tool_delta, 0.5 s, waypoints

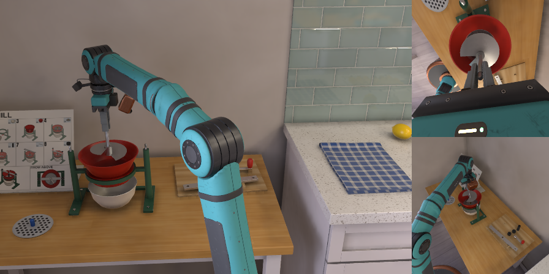R -328 610 1332, 0 100 0, 2 0 100, 11. Camera 902, 0 44 90, 100 0 0

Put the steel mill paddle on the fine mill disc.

R501499541500500500489
